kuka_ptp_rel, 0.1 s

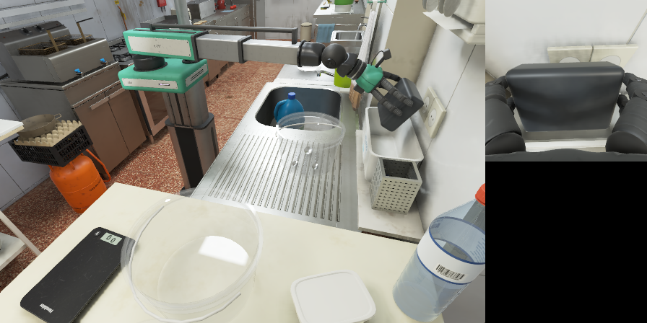R joints -78 181 187 20 -30 68, 224 1048 318, 1 88 -47, 100 -1 0, 126, tips 18 -86 138, 18 87 138, -18 87 138, -18 -87 137. Torso joints 933. Camera 1086 838 676, -74 -29 -61, -32 95 -7

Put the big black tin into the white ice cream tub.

PTP_REL {A1 -0.01, A2 0.2, A3 0.2, A4 -0.04, A5 -0.02, A6 0.06}
SET_torso({t1 -6.5})
